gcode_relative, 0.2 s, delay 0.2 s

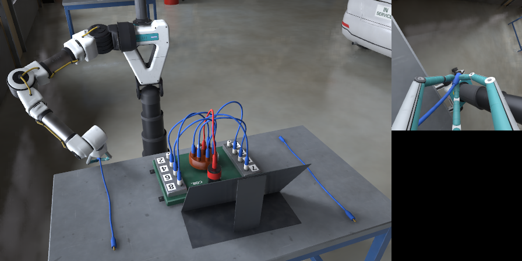R 237 -297 1, -60 -8 -79, -51 80 30, 11, tips 0 -12 198, 10 7 198, -11 6 199. Base. Camera 1531 -144 935, -82 21 -54, 25 97 -1

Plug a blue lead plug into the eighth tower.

G91 G1 X-0.3 Y0.4 Z0.9 A0.0 B0.0 C0.0 S19.0
